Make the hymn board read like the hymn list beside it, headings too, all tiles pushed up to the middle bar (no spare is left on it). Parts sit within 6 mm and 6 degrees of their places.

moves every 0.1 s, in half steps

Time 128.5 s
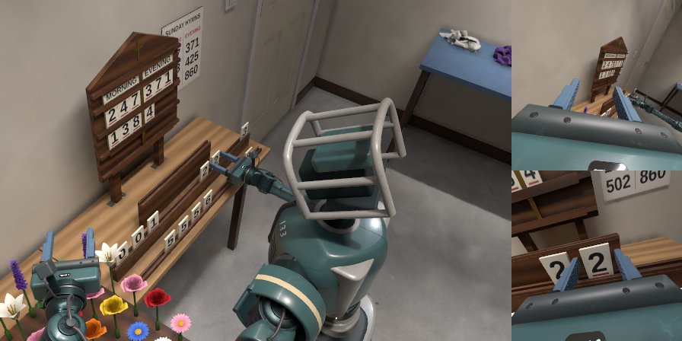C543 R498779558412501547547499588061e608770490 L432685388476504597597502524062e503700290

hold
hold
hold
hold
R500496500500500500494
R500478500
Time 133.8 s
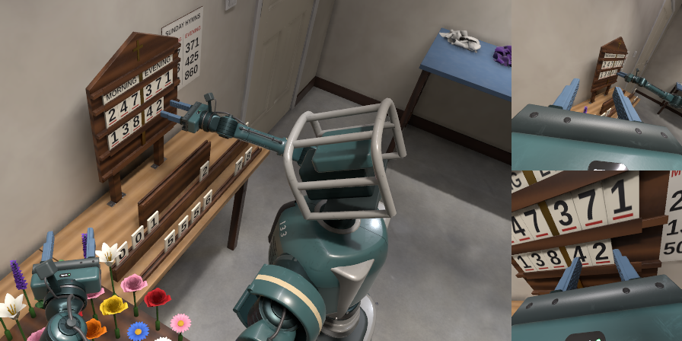C543 R454726555405502532532499595058e579738528 L432685388476504597597502524062e503700290

R502502498500500500504e507480513
R520524477500502500500e522514495
R541550452500504500500
R550562438500506500500
R552562436500506500500
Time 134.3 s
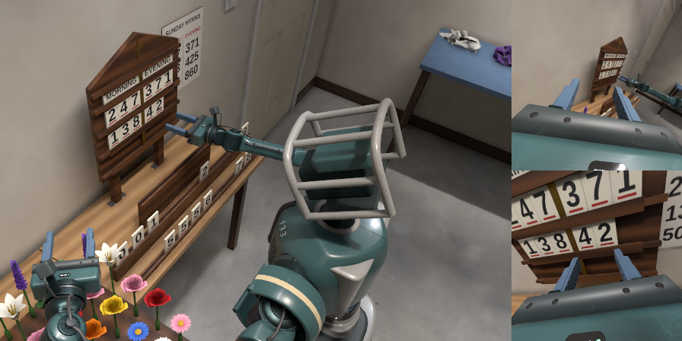C543 R461735546406502535535499594062e587744525 L432685388476504597597502524062e503700290

R550562436500506502500
R552562438500508502500
R552564436500508500500
R552564436500506500500
R550564436500506500500
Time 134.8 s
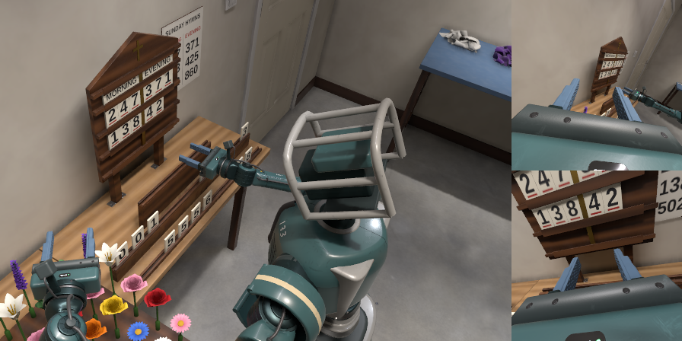C543 R475752529408501540540499592062e600761509 L432685388476504597597502524062e503700290

R550564436500506502500
R552564436500506502500
R551564434500506500500e547540384
R548566437500506500500e542532372
R546570439500506500500e537520376
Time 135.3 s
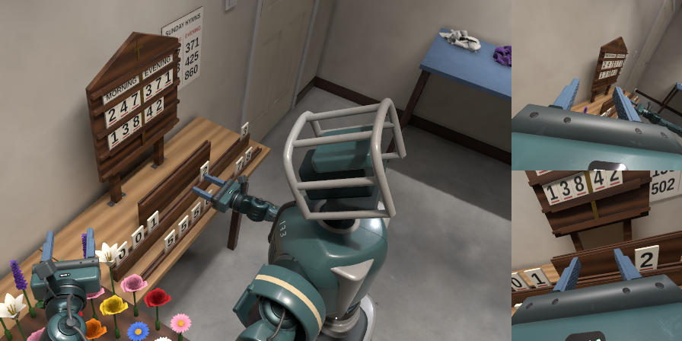C543 R488767513411500545545500589062e613772480 L432685388476504597597502524062e503700290

R533578444500506500500e523510397
R518584449e510502441
R504576460
R498560474
R497534488
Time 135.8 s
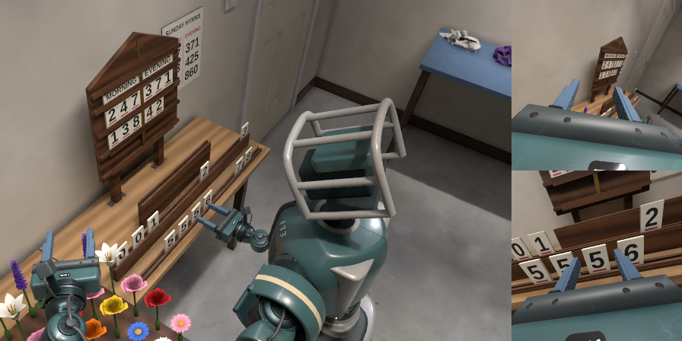C543 R494788499412500548548500588062e615773468 L432685388476504597597502524062e503700290

R499512496
hold
hold
hold
hold
R480500510
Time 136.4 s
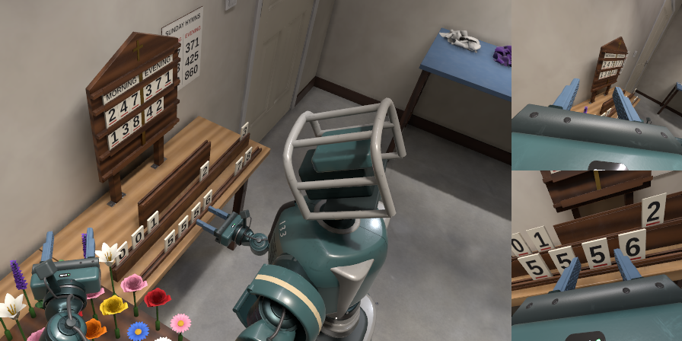C543 R493790498412500548548500588062e615773468 L432685388476504597597502524062e503700290

R461500519
R465500518
R480500510
R491500506
hold
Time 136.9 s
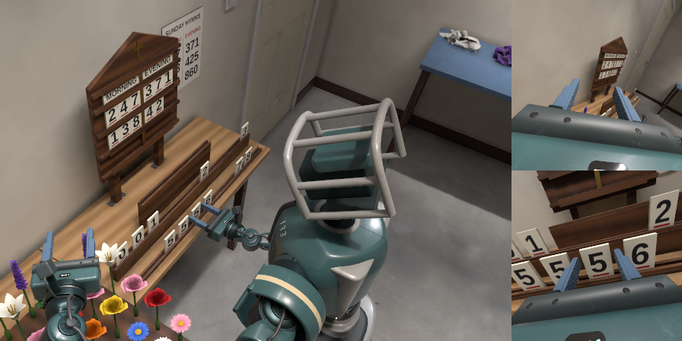C543 R486790502412500548548500588062e608775469 L432685388476504597597502524062e503700290

hold
R500500500500500500481
hold
hold
hold
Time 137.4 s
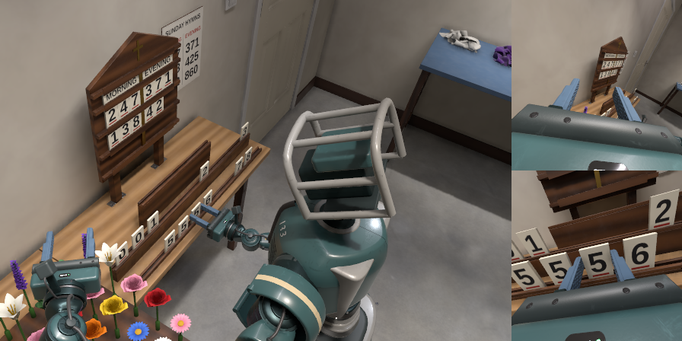C543 R486790502412500548548500588049e608775470 L432685388476504597597502524062e503700290

R500496498
R502480498
R502460498
R500436498
R500418500502500502500
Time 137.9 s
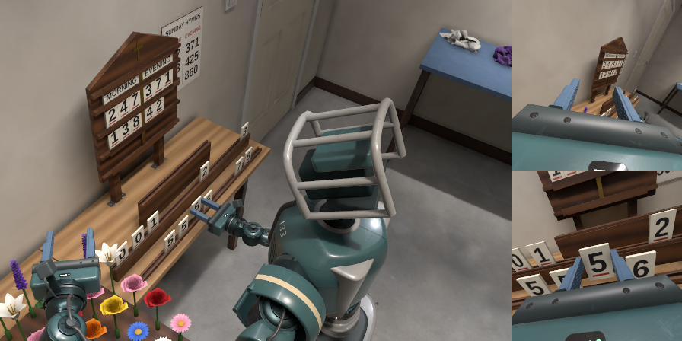C543 R486779502412500548548500588049e608775463 L432685388476504597597502524062e503700290

R497408515e500500520
R492408530500500500500e496496589
R486418550
R482434569499500496500
R479442584497500495500
